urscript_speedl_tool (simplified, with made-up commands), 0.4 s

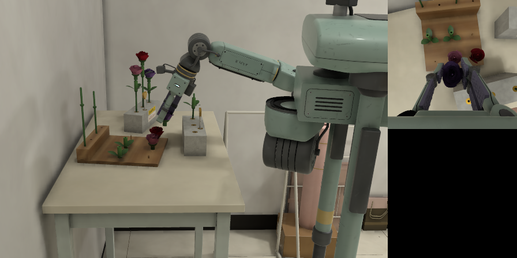R -87 396 1291, -43 90 9, 20 0 98, 37. Base. Camera 531, 1 32 95, 100 -2 0

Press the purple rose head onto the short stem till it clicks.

speedl(in_tool([-0.043, 0.193, -0.130, 0.00, 0.01, 0.01]), a=5)
rq_move(185)
set_base([0.000, 0.000, 0.000])
